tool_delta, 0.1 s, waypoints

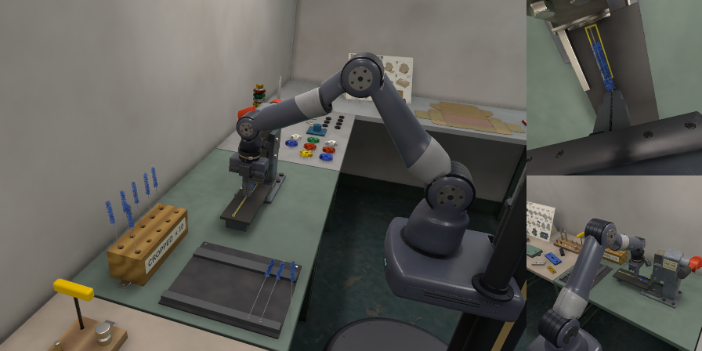R -12 602 1040, 0 100 1, 96 0 -29, 1. Base. Camera 660, 3 46 89, 100 -6 0

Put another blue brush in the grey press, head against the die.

R506500500501499500499 B500501500
